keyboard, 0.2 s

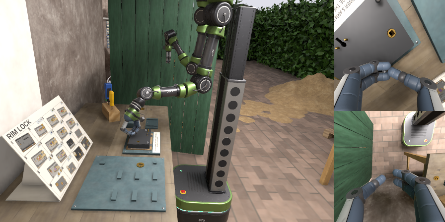R 26 314 1975, 1 100 0, 7 0 -100, 16, tips 0 -17 146, 12 16 147, -12 16 146. L -167 570 1056, -9 99 -10, -68 -14 -72, 0, tips 0 6 129, 12 -6 130, -12 -5 130. Base. Camera 616, 2 37 93, 100 -6 0

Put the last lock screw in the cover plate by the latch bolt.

R> x1 L> f2
